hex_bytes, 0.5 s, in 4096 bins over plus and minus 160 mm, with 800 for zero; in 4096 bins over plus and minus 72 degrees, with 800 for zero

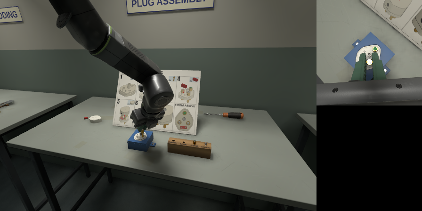R -74 332 563, -31 82 48, 84 0 54, 10. Base. Camera 417, -1 39 92, 100 3 0

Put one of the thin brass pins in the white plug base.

7A37FF87C800800800FEF800800800
